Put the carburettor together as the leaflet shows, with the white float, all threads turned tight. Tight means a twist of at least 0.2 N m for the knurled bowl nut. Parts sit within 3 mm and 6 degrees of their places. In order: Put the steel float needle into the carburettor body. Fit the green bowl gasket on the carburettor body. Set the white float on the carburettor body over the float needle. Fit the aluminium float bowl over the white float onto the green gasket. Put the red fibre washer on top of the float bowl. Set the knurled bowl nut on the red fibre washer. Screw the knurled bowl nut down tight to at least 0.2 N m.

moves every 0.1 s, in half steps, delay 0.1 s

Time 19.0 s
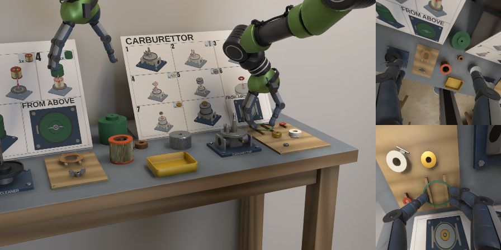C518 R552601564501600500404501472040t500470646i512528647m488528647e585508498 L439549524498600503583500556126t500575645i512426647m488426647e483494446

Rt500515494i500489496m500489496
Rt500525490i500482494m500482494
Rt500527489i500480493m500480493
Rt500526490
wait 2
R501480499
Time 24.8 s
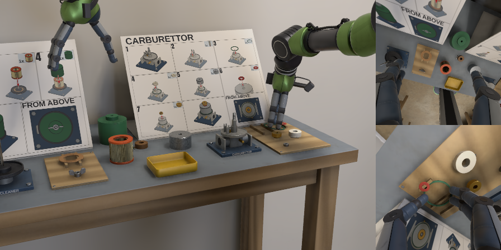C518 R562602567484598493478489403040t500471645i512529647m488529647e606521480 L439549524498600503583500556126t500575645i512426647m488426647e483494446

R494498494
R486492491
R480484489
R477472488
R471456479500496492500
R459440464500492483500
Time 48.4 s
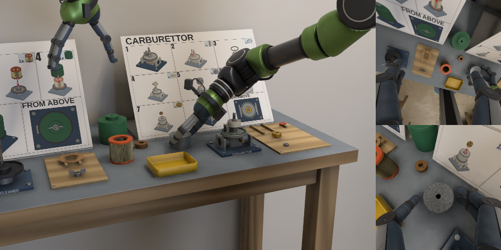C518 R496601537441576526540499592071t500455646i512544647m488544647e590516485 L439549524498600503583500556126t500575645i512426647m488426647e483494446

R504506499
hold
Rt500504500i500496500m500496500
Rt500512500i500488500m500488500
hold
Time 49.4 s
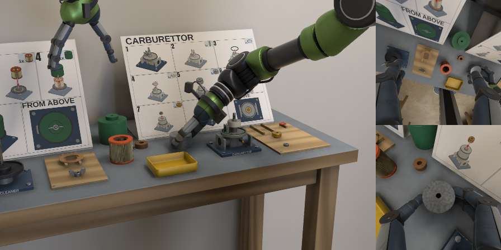C518 R496603537441576526540499592053t500465645i512535647m488535647e589515486 L439549524498600503583500556126t500575645i512426647m488426647e483494446

hold
Rt500511498
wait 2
R504482496
R510464496
R527438493500502500500
R547420491500504500500
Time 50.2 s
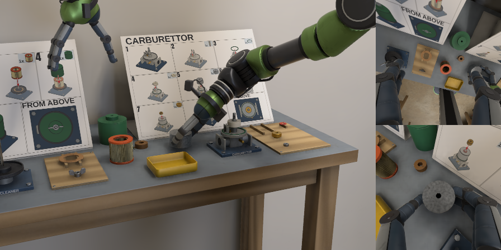C518 R496601537441576526540499592052t500465645i512535647m488535647e591516484 L439549524498600503583500556126t500575645i512426647m488426647e483494446

R571408487500508500500
R588404484500510500500
R601406483501510501500
R606412483501510501500
R608430481501510501500
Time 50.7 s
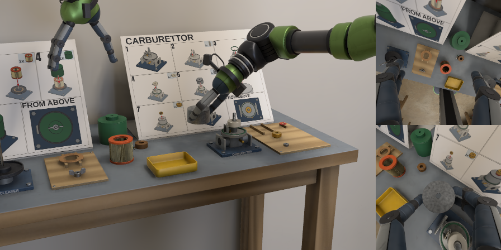C518 R510583535443577529544499590052t500465645i512535647m488535647e606524470 L439549524498600503583500556126t500575645i512426647m488426647e483494446

R603450483500512500500
R581486485
R554512489500506500500
R527522493
hold
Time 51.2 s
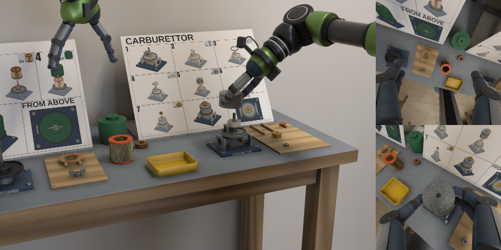C518 R529575532444576533550499587052t500465645i512535647m488535647e618526458 L439549524498600503583500556126t500575645i512426647m488426647e483494446

hold
hold
hold
hold
R503516497
R503532494
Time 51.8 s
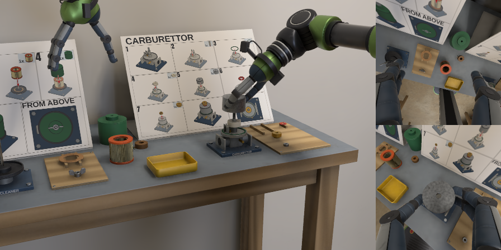C518 R530577532444576533551499586052t500465645i512535647m488535647e618526457 L439549524498600503583500556126t500575645i512426647m488426647e483494446

R501544496
R501544496
R501530499
R503516497
R501504499
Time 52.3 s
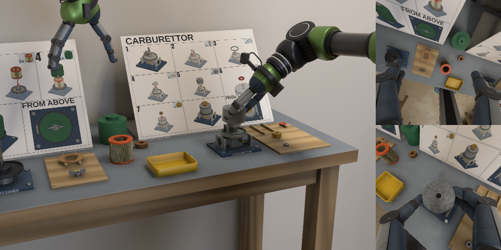C518 R530584531444576533550499586052t500465645i512535647m488535647e618526458 L439549524498600503583500556126t500575645i512426647m488426647e483494446

hold
hold
hold
R501500499
R501506499
R501510499
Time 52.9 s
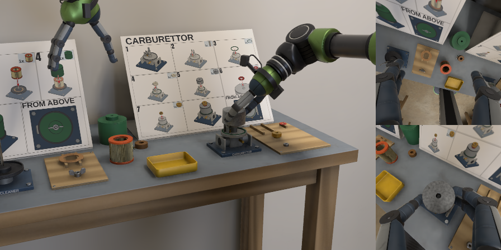C518 R530585531444576533551499586052t500465645i512535647m488535647e618526458 L439549524498600503583500556126t500575645i512426647m488426647e483494446

R501512499
R501512499
R501512499
R501512499
R501512499
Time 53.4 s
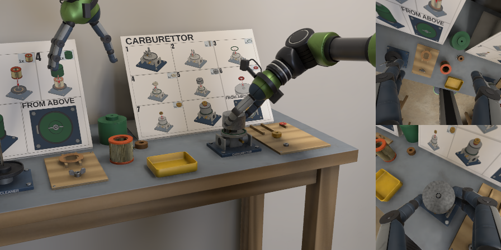C518 R530588531444576533551499586052t500465645i512535647m488535647e618526458 L439549524498600503583500556126t500575645i512426647m488426647e483494446

R501512499
R501514499
R501510499
R501506499
hold
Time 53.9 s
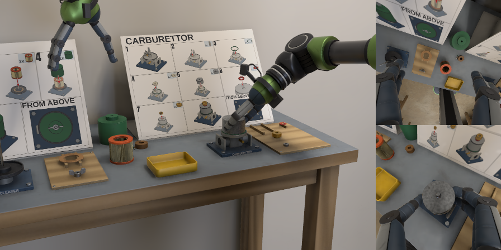C518 R530590531444576533551499586052t500465645i512535647m488535647e617526459 L439549524498600503583500556126t500575645i512426647m488426647e483494446

hold
Rt500508499i500493499m500493499
Rt500503500i500498500m500497500
Rt500499500i500501500m500501500
Rt500498500i500502500m500502500
Rt500497500i500503500m500503500
Rt500496500i500504500m500504500
Ri500503500
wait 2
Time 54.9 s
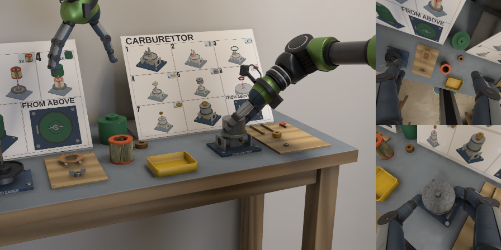C518 R530591531444576533551499586062t500460645i512539647m488539647e617526459 L439549524498600503583500556126t500575645i512426647m488426647e483494446

hold
R503472500t500509500i500491500m500491500
R507446504499502499500t500512500i500488500m500488500
R525428523489512491500t500512500i500488500m500488500
R545432546479524484500t500502499i500499499m500499499
R570452574469536474500t500509498i500498499m500499499
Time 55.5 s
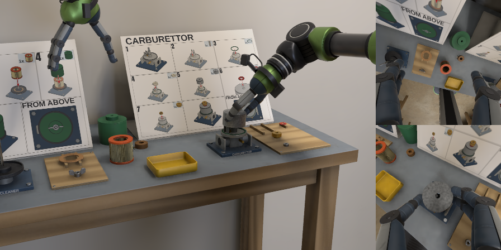C518 R532583533447578533553501585050t500465646i512531647m488533647e618526458 L439549524498600503583500556126t500575645i512426647m488426647e483494446

R587478591462544470500t500509497i500497498m500494498
R597504601459546467500t500510498i500493499m500492499
R598520603459548467500t500506499i500494499m500494499
R585524587466540471500t500497502i500501501m500501501
R555516553479526481500t500501502i500497501m500497501
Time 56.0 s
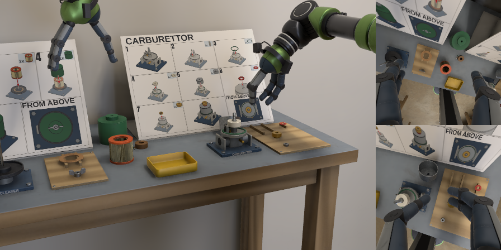C518 R550582552474594521577507564033t500476643i512526645m488526646e613525470 L439549524498600503583500556126t500575645i512426647m488426647e483494446

hold
Ri500496500m500495500
Rt500502500m500498500
hold
Rt500503500i500498500m500498500
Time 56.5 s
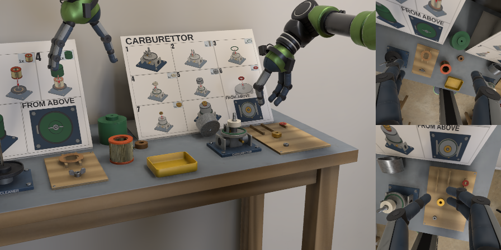C518 R555583557482597517582506557029t500477645i512523646m488523647e611523477 L439549524498600503583500556126t500575645i512426647m488426647e483494446

Rt500499500i500499500m500499500
Rt500499500
R513504510496504496500
R527514524490512493500
R539522537485518487500
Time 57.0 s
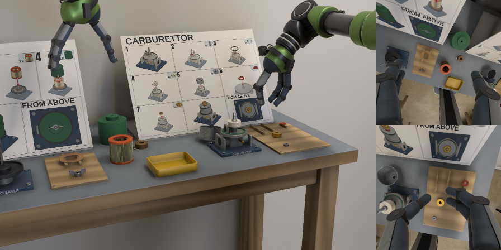C518 R555584558483597516583505556028t500477645i512522646m488522646e611523477 L439549524498600503583500556126t500575645i512426647m488426647e483494446

R543526544483520486500
R546528547482520484500
R546528547482520484500
R543532544483520486500
R538536539485518487500
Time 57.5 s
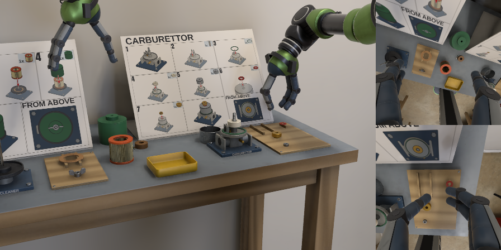C518 R564590567494600505590503543028t500477645i512522646m488522646e609519489 L439549524498600503583500556126t500575645i512426647m488426647e483494446

R527548524490512490500
R515560513
R507560501
R503548497500502500500
R501528496
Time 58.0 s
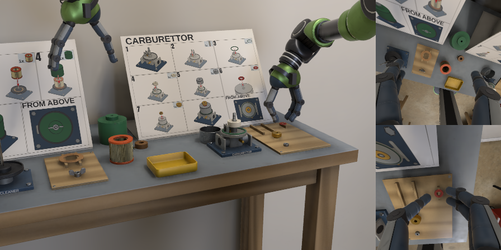C518 R568601571500600500593500537028t500477645i512522646m488522647e607514500 L439549524498600503583500556126t500575645i512426647m488426647e483494446

hold
hold
R501500499t500501500i500499500m500499500
Rt500510500i500491500m500490500
Rt500502500i500499500m500498500
R500500497t500503499i500498499m500497499
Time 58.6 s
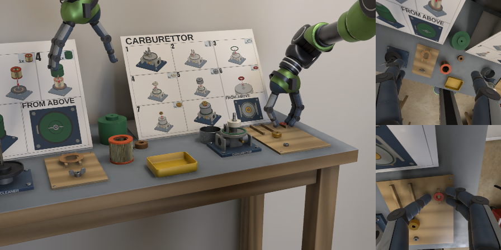C518 R568603571500600500593500536020t500481645i512518646m488518647e607512502 L439549524498600503583500556126t500575645i512426647m488426647e483494446

Rt500503499i500497499m500497499
hold
Ri500497500
hold
hold
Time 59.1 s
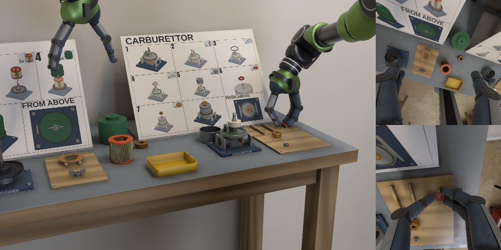C518 R568604571500600500593500536013t500484644i512515646m488515646e607512502 L439549524498600503583500556126t500575645i512426647m488426647e483494446

R497482494500498500500
R492464489500496500500
R472444471500490500500t500501500
R451432450500484500500
R430428429500476500500 L501498496
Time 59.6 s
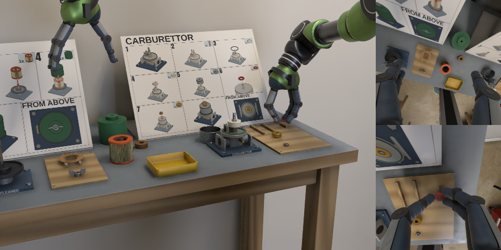C518 R567599570500600500592500538013t500485645i512515646m488515646e607514499 L439549524498600503583500556126t500575645i512426647m488426647e483494446

R417428416500472500500i500499500
R410432409500472500500m500499500
R406438407500472500500
R405444406499472501500
R405450406499470501500t500501500
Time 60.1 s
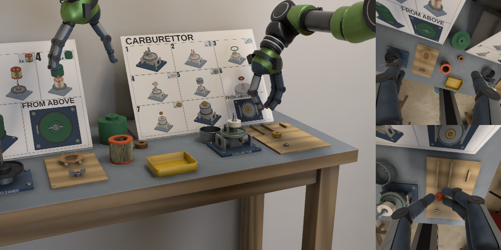C518 R551585554500600500584500554013t500485645i512515646m488515646e604519486 L439549524498600503583500556126t500575645i512426647m488426647e483494446

R408462406499470501500
R413474414500472500500i500499500
R431496430500478500500
R451512450499486501500m500499500
R473516470499492501500
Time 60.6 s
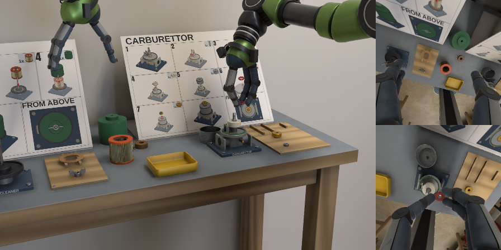C518 R532578536500600500571500570012t500485645i512515646m488515646e599520480 L439549524498600503583500556126t500575645i512426647m488426647e483494446

Rt500502500
hold
Ri500498500m500498500
Rt500502499
hold
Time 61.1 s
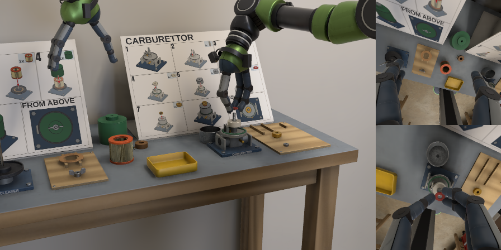C518 R529580532500600500569500573012t500486645i512515646m488514646e598520480 L439549524498600503583500556126t500575645i512426647m488426647e483494446

R501502499i500497499m500498499
R501506499
R501508499
R503510497i500498500
R503508497
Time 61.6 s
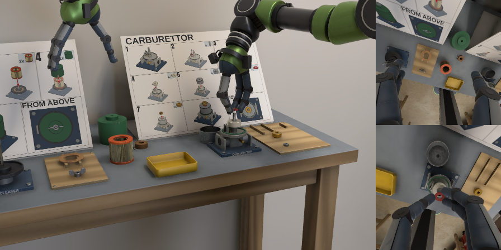C518 R529582532500600500569500573011t500486645i512514646m488514646e598520480 L439549524498600503583500556126t500575645i512426647m488426647e483494446

hold
hold
hold
R501500499
R501504499
R500506497
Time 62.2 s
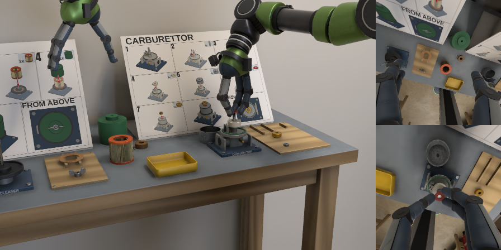C518 R529583532500600500569500572011t500486645i512514647m488514646e598520480 L439549524498600503583500556126t500575645i512426647m488426647e483494446

R501508496
R503508497
R503506497
hold
hold
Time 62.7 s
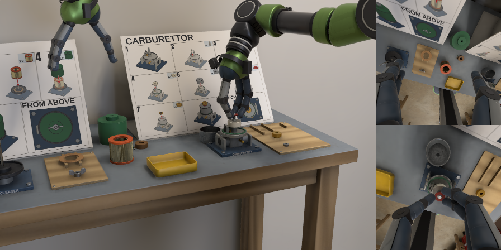C518 R529584531500600500569500572011t500486645i512514647m488514646e598520480 L439549524498600503583500556126t500575645i512426647m488426647e483494446

hold
Rt500501500i500499500m500499500
Rt500499500i500499500m500499500
Rt500498500i500502500m500502500
Rt500497500i500503500m500503500
hold
Ri500503500
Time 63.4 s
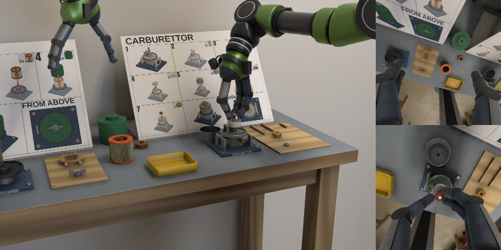C518 R529584531500600500569500572015t500483645i512516647m488516646e598520480 L439549524498600503583500556126t500575645i512426647m488426647e483494446

Rt500499500m500501500
Rt500499500m500501500
hold
Rt500499500
hold
Rm500501500
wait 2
Rt500497501i500502500m500503501
Rt500484505i500516504m500516505
Rt500466505i500532504m500536505
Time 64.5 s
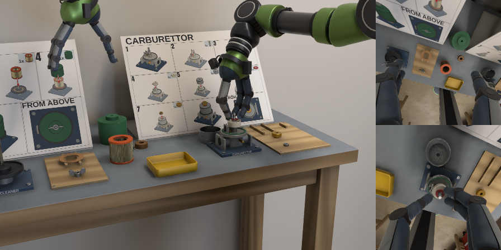C518 R529584531500600500569500572023t500479646i512520647m488520647e598520480 L439549524498600503583500556126t500575645i512426647m488426647e483494446

Rt500455500i500546500m500543500
Rt500460496i500536497m500539496
Rt500475495i500526495m500525495
hold
hold
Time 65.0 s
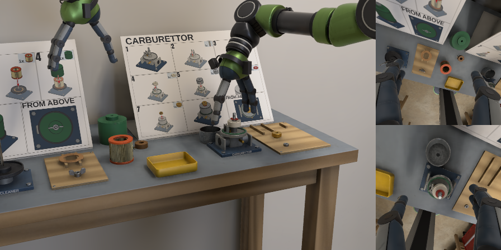C518 R529584531500600500569500572126t500427646i512570648m488572648e598520480 L439549524498600503583500556126t500575645i512426647m488426647e483494446

Rm500501499
R504498501499500501500t500508500i500492500m500492500
R506498506496500504500t500512500i500488500m500488500
R507498507t500511500i500489500m500489500
Rt500510499i500490499m500490499
R504498501499500501500t500510499i500490499m500490499
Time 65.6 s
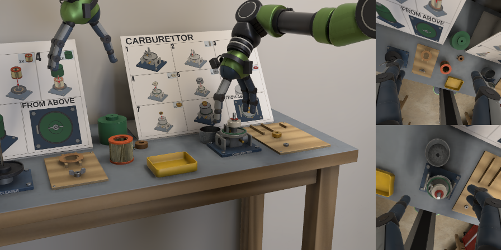C518 R529584532498600498569502573109t500436646i512562647m488562647e598520480 L439549524498600503583500556126t500575645i512426647m488426647e483494446

Rt500511500i500489500m500489500
Rt500512500i500488500m500488500
Rt500512497i500488496m500488496
Rt500511493i500488492m500488492
Rt500513486i500487485m500487485
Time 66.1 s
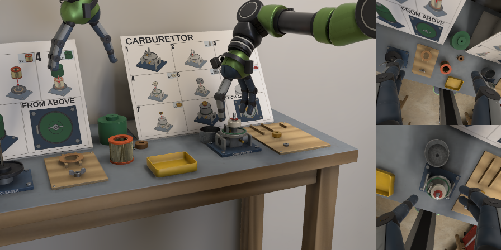C518 R529584533498600498569503572075t500453645i512545646m488545646e598520481 L439549524498600503583500556126t500575645i512426647m488426647e483494446

Rt500512487i500489488m500489488
Rt500511491i500490492m500490492
Rt500510496i500490497m500490497
Rt500509499i500489499m500489499
Rt500502499i500499499m500499499
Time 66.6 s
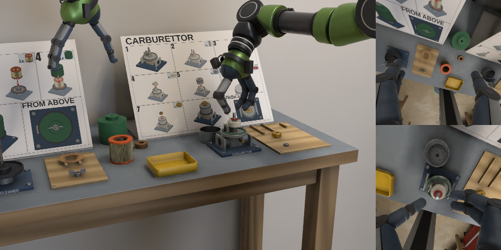C518 R529584533498600498569503572038t500471630i512527631m488527631e598520481 L439549524498600503583500556126t500575645i512426647m488426647e483494446

Rt500503499i500499500m500499500
Rt500505500i500495500m500495500
Rt500505500i500496500m500495500
Rt500504500i500495500m500495500
Ri500499500m500499500
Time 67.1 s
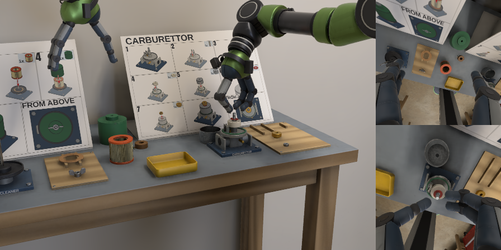C518 R529584533498600498569503572022t500480629i512519630m488519630e598520481 L439549524498600503583500556126t500575645i512426647m488426647e483494446

Rt500502500i500498500m500499500
R503502497t500501500i500499500
R501514496t500499500i500500501
R501526496t500502499i500499499m500498499
R501530496t500501500i500499500m500499500
R501522499
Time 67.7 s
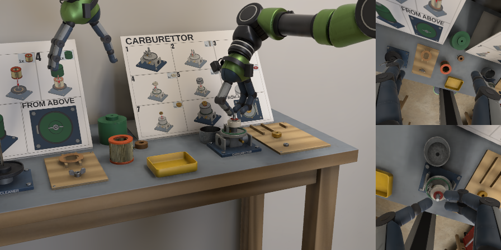C518 R529587532498600497569503573018t500482629i512517630m488517630e598520481 L439549524498600503583500556126t500575645i512426647m488426647e483494446

hold
R501504499
hold
Rt500504500i500496500m500496500
Ri500495500
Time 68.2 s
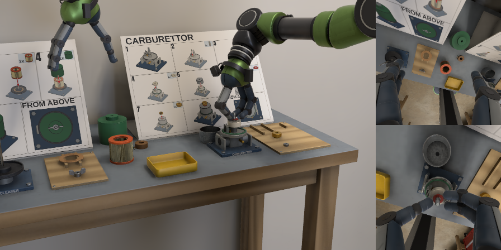C518 R529589532498600498569503572017t500482629i512517630m488517630e598520481 L439549524498600503583500556126t500575645i512426647m488426647e483494446

Rt500504500i500495500m500495500
Rt500501500i500499500m500499500
Rt500502499i500499499m500498499
Rt500503499i500498499
hold
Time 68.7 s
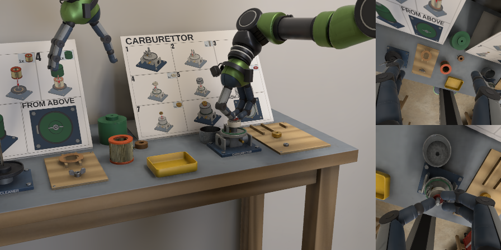C518 R529590532498600498569503572008t500487629i512512630m488512630e598520481 L439549524498600503583500556126t500575645i512426647m488426647e483494446

hold
Rm500499500
hold
hold
R503494500
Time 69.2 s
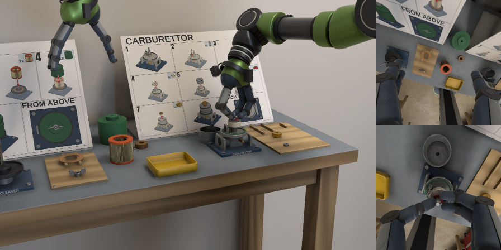C518 R529589532498600498569503573006t500488629i512511630m488511630e598520481 L439549524498600503583500556126t500575645i512426647m488426647e483494446

R503488500
R501480499t500502499
R501474499
R501470499
R504472499
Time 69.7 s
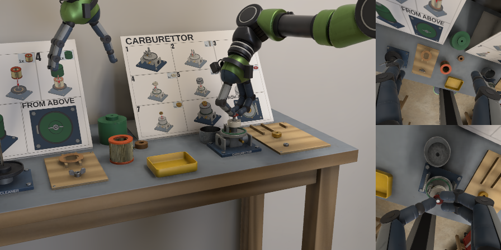C518 R529586532498600498569503572006t500488629i512511630m488511630e598520481 L439549524498600503583500556126t500575645i512426647m488426647e483494446

R504480499t500501500
hold
hold
hold
R514484511499506501500
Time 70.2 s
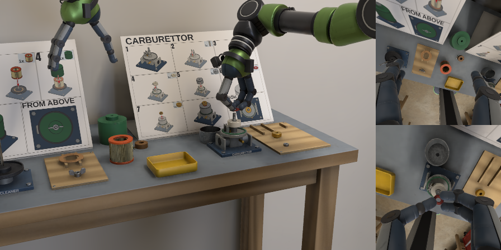C518 R530584532498600498569503572005t500488629i512511630m488511630e599520480 L439549524498600503583500556126t500575645i512426647m488426647e483494446

R531474529499510501500
R557480553499518501500t500501499i500499500
R577498570499522501500
R590518583499526501500
R593530586499526501500
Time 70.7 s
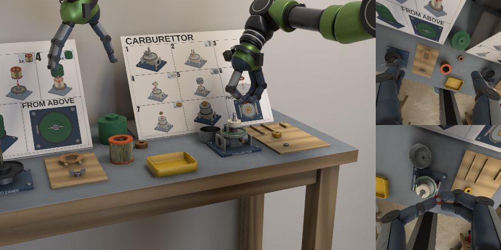C518 R538581541497600497576505565005t500488629i512511630m488511630e601520482 L439549524498600503583500556126t500575645i512426647m488426647e483494446

R593540586500526503500
R591546584500524503500
R590552583501524501500m500499500
R587554580500524500500t500502499i500498499
R579556571500522500500
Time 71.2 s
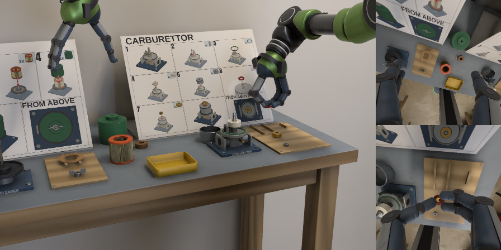C518 R556590559494600496586507551005t500488629i512511630m488511630e606518490 L439549524498600503583500556126t500575645i512426647m488426647e483494446

R569554561500520500500
R553550546500516500500
R536542531
R521528516
hold
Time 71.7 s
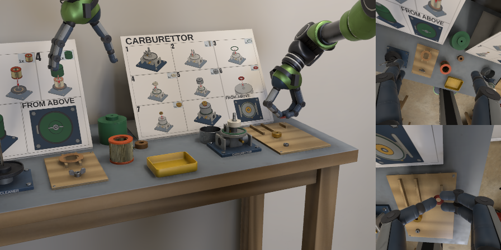C518 R568601571493600496591508540005t500488629i512511630m488511630e608512502 L439549524498600503583500556126t500575645i512426647m488426647e483494446

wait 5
R500498497
hold
hold
R499508496501502501500
R500516494
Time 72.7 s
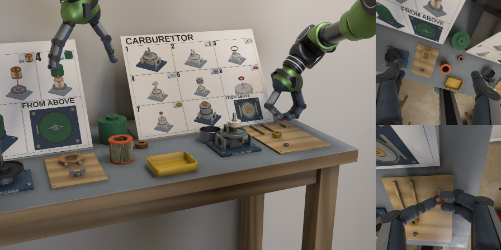C518 R569603571494600497591507540005t500488629i512511630m488511630e608511504 L439549524498600503583500556126t500575645i512426647m488426647e483494446

R501518496
R501514499t500501500
Ri500499500
Rt500499500i500501500m500501500
Rt500497500i500504500m500503500
